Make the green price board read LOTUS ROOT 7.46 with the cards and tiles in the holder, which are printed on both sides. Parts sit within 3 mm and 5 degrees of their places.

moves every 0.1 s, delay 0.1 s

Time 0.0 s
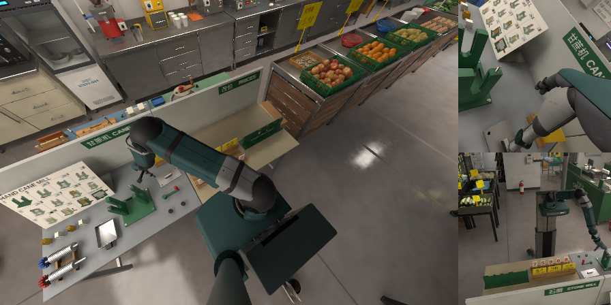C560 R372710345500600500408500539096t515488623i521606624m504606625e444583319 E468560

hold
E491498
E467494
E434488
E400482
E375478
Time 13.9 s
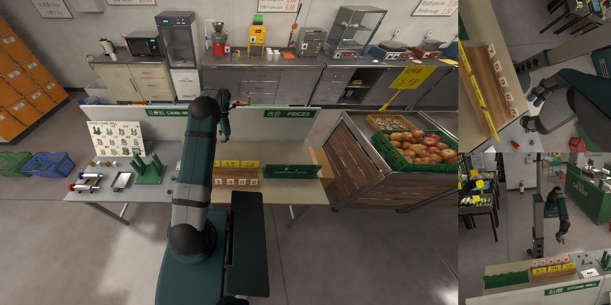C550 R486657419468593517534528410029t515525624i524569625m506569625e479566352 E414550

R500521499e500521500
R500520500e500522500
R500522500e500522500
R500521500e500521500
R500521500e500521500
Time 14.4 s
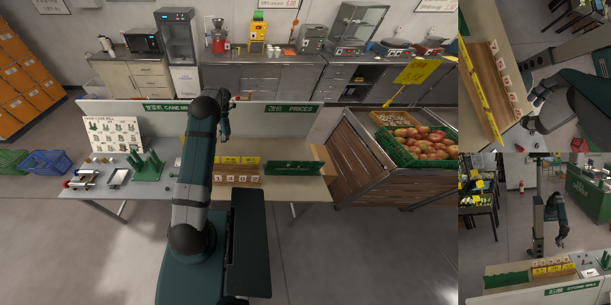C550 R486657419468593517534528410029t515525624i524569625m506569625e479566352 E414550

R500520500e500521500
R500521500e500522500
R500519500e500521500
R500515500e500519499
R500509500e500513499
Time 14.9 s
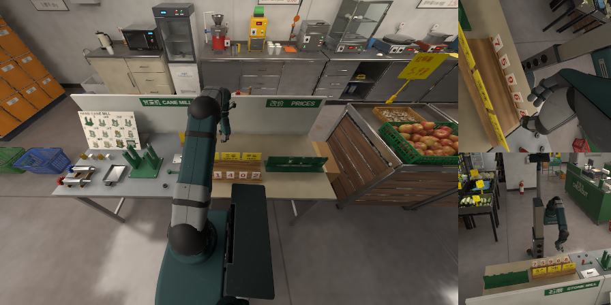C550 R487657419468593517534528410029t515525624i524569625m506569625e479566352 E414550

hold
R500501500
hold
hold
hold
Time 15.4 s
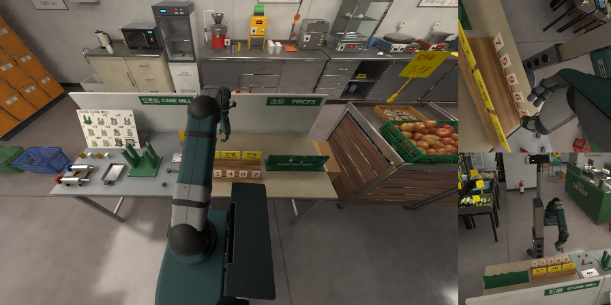C550 R487655419468593517534528410029t515525624i524569625m506569625e479567352 E414550

R503508501499503499500
R507518502498506498500
R512530505497510497500
R516538506497513496500
R518543507496515495500
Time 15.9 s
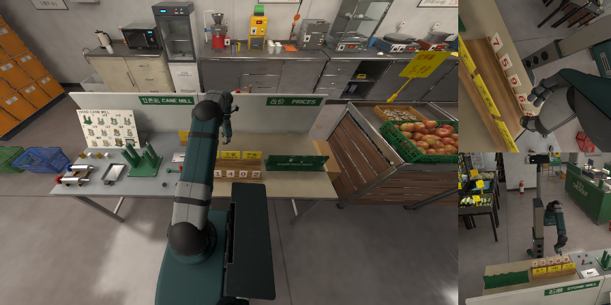C550 R490665421474595517524524406029t515525624i524569625m506569625e481572355 E414550

R519545507496515494500
R516544507495514495500
R513541506493513495500
R507534504492510496500
R502525502493506497500
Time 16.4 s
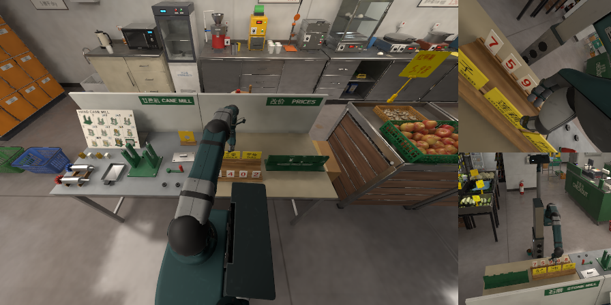C550 R500688424487598511501512401029t515525624i524569625m506569625e486597364 E414550

R500513500496503499500
hold
R500500500
hold
R499501500t500506500i500495500m500495500
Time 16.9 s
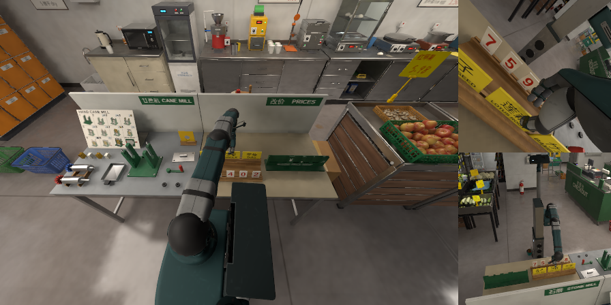C550 R500692424489599507497506400029t515525624i524569625m506569625e486612366 E414550

R500506500t500502500i500499500m501500500
R500512501t500507499i500498500m500497500
R500515501t500504500i500496500m500496500
R500513500501500500500i500496500
Ri500496500m500495500
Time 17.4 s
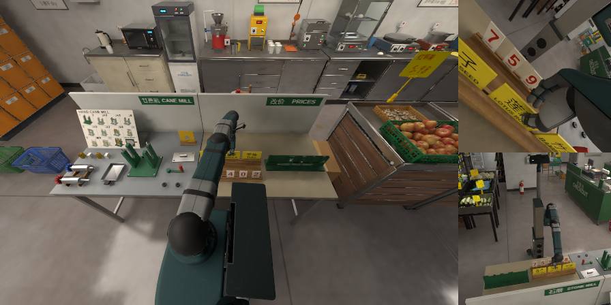C550 R500698424489599507498506400018t515531624i524564625m506564625e486616366 E414550

R500502500t500503500i500496500m500495500
Ri500496500
R500500500i500499500m500499500
Rt500509498i499496499m500496499
Rt500502500i500499500m500499500
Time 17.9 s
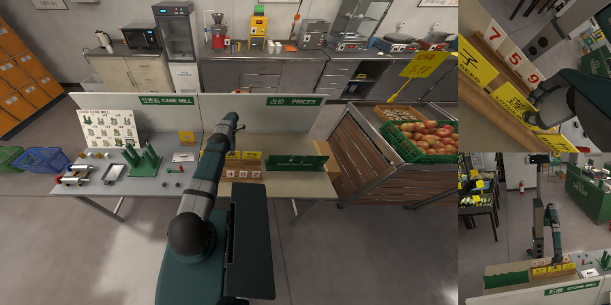C550 R500699424489599508498507400010t516534624i524560625m506559625e486617366 E414550

Rt500502500i500496500m500496500
Rt500501502m500496501
Rt500502501i500496500
Rt500502500i500496500
Rt500499499i500496500m500500499
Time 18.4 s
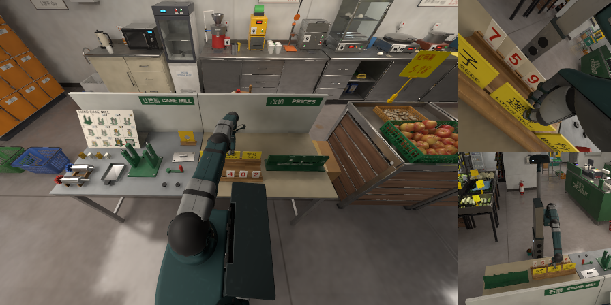C550 R500698424489599508498507400002t515538625i524555625m506554626e487616366 E414550

Rt500504499i500499500m500498499
Rt501511497i499498499m500495498
R500498500t501519494i499495497m499492496
R500487500t502521492i498492496m499490495
R500475500501500500500
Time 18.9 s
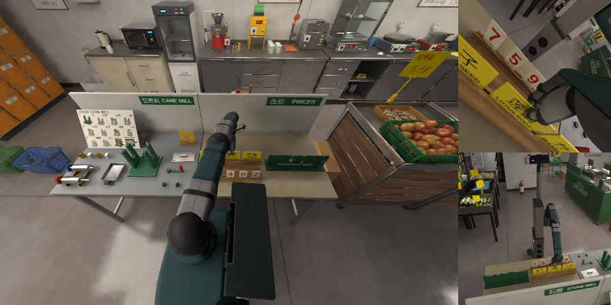C550 R500698424489599507498507400000t515540624i524554625m506554625e487616366 E414550

R500467499507500499500t502519493
R500464498513500498500
R499462495517498498500t502518493
R499465492523490500500
R500470489527480501500
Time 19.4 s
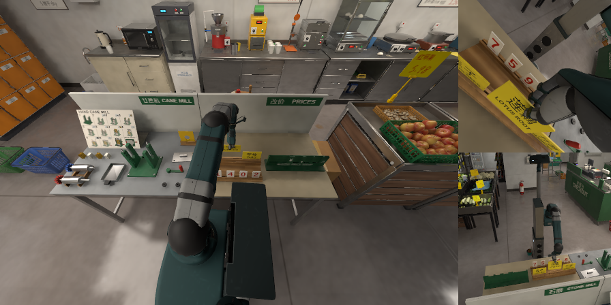C550 R500680424491596528501528404000t515540624i524554625m507554625e486586361 E414550

R500478486528472500500
R500488485527467498500
R500493486525464494500
R500494488524464490500
R500493488523464486500
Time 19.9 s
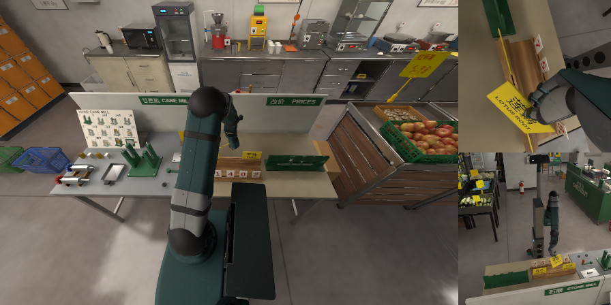C550 R499671419467574559549567444000t516540624i524554625m507553625e484554340 E414550

R500492488522466483500
R500493489520469481500
R499493491518472480500
R499495494513480484500
R499497496508488489500
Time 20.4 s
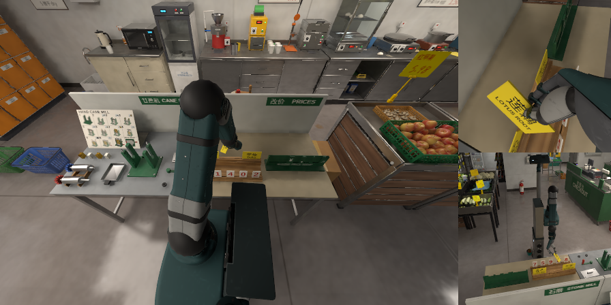C550 R498666413454565561585553507000t516540624i524554625m507553625e483546330 E414550

R499498499504495495500
R500499500
hold
R500500500500500500500
hold
R500500500
B496500501
